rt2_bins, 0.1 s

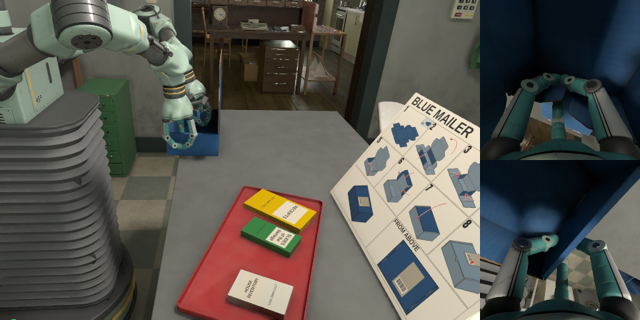R 507 -110 874, 9 0 -100, 2 -100 0, 5, tips 0 -11 144, 6 10 142, -5 9 141. L 568 105 862, 35 -3 -94, -80 -53 -28, 1, tips 0 8 146, 6 -2 146, -6 -9 146. Base. Camera 582 -1014 1308, 9 88 -47, 100 -8 4

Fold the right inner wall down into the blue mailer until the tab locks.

0 128 128 128 128 128 128 250 128 128 128 128 128 128 128 128 128 128 128 128 128 128 128 248 128 130 128 129 127 128 127 128 128 128 128 128
